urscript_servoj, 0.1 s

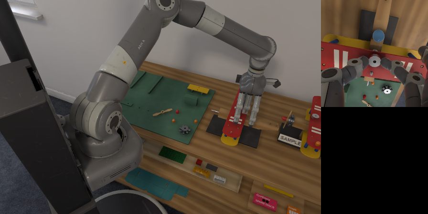R joints -28 55 -54 87 27 75 83, 675 -68 930, 0 0 -100, -78 -62 0, 22, tips 0 -24 176, 30 94 176, 0 22 178, -30 97 176. Torso joints 773. Base. Camera -50 -518 1636, 40 63 -67, 84 -55 -2
servoj([-0.4870, 0.9653, -0.9451, 1.5155, 0.4788, 1.3050, 1.4549])
rq_move(217)
set_thumb([0.000, -0.024, 0.176])
set_index([0.030, 0.094, 0.176])
set_middle([0.000, 0.022, 0.178])
set_ring([-0.030, 0.097, 0.176])
set_torso([0.773])
set_base([0.000, 0.000, 0.0000])

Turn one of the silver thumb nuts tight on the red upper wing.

servoj([-0.4742, 0.9476, -0.9205, 1.5158, 0.4558, 1.2921, 1.3397])
rq_move(212)
set_thumb([0.000, -0.026, 0.176])
set_middle([0.000, 0.025, 0.178])
